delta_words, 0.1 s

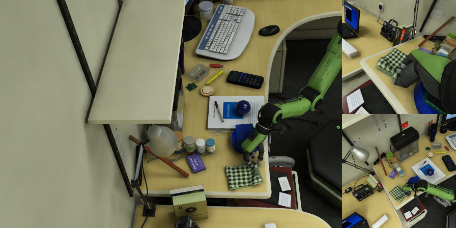R 174 1432 992, 10 95 -30, -94 -2 -35, 10, tips 15 29 125, 15 64 125, 6 44 74, -10 40 66. Camera 1452, -9 74 67, 99 12 0

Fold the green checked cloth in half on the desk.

R down 5 tipaway 0t500499499i500501500m500500500r500500501
